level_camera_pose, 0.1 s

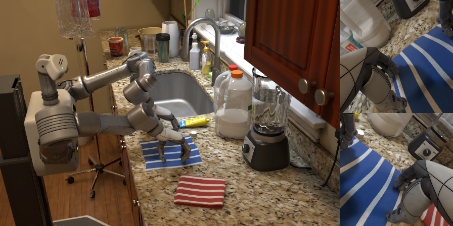R -9 787 1209, 1 100 0, 97 -1 23, 55, tips 13 15 134, 24 86 136, 6 87 136, -11 87 131. L -42 787 1378, 2 100 0, -99 2 -16, 56, tips 13 -15 134, 25 -87 135, 6 -87 135, -11 -88 131. Camera 1730, -1 44 90, 100 3 0
R498697552501600500597499523055t500500500i500500500m500500500r500500500 L489697595502600500401502484056t500500500i500500500m500500500r500500500

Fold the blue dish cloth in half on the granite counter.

R498700552m500499500 L489700594i500501500
